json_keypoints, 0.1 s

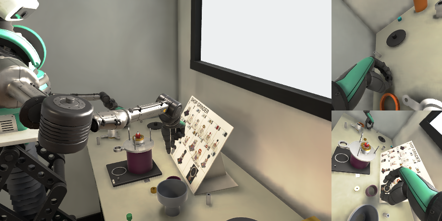R 483 -210 205, 0 0 -100, 50 86 0, 29, tips 15 25 125, 23 70 126, 6 69 126, -10 40 66, -21 39 60. L 463 476 24, 0 0 -100, -97 -25 0, 15, tips 14 -31 124, 24 -59 126, 6 -61 125, -9 -40 59, -21 -40 53. Base. Camera 172 -972 651, 34 87 -35, 93 -37 -2
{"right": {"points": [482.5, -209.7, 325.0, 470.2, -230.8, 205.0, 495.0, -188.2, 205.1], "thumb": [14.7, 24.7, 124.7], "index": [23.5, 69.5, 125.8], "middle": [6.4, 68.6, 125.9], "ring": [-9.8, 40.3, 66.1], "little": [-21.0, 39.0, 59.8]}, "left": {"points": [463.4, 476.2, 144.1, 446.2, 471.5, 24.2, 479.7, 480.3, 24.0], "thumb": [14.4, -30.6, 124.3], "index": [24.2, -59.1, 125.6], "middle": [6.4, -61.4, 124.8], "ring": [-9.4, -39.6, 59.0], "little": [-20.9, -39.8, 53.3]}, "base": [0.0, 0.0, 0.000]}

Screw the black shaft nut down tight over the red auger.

{"right": {"points": [482.3, -209.9, 325.1, 470.1, -230.9, 205.1, 494.8, -188.4, 205.2], "thumb": [14.8, 24.8, 124.7], "index": [23.4, 69.6, 125.8], "middle": [6.4, 69.1, 125.9], "ring": [-9.8, 40.3, 65.4], "little": [-20.7, 39.0, 59.8]}, "left": {"points": [461.4, 451.2, 168.7, 451.2, 448.3, 48.8, 470.8, 453.5, 48.7], "thumb": [16.8, -40.4, 122.1], "index": [22.2, -52.1, 123.6], "middle": [6.4, -57.4, 123.8], "ring": [-9.4, -40.8, 57.8], "little": [-20.6, -40.0, 52.0]}}
